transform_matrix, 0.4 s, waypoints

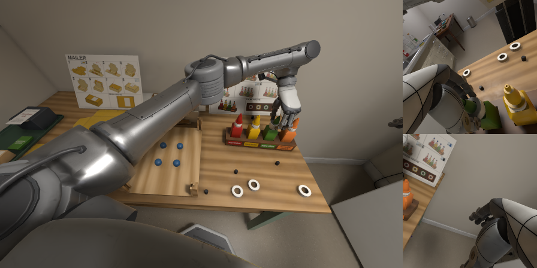R 538 -440 247, 0 0 -100, 100 0 0, 104, tips 9 -10 133, 25 112 135, 6 113 135, -11 113 131. L 622 -140 135, -1 -1 -100, 86 51 -1, 33, tips 14 -24 134, 26 -74 135, 7 -73 135, -11 -47 60. Base. Camera 129 22 532, 62 22 -75, 33 -94 0
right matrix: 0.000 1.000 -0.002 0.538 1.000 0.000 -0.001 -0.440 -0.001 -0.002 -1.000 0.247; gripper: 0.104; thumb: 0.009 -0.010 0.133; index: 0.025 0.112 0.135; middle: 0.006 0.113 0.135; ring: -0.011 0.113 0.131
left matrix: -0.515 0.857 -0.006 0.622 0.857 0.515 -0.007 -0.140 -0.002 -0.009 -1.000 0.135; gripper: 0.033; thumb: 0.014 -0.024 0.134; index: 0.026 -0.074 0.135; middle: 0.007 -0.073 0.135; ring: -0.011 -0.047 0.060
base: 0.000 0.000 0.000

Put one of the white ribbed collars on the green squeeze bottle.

right matrix: 0.000 1.000 -0.002 0.538 1.000 0.000 0.000 -0.439 0.000 -0.002 -1.000 0.247; middle: 0.007 0.113 0.135
left matrix: -0.511 0.859 -0.004 0.622 0.859 0.511 0.002 -0.138 0.003 -0.002 -1.000 0.134; gripper: 0.019; thumb: 0.011 -0.044 0.129; index: 0.024 -0.063 0.133; middle: 0.006 -0.063 0.132
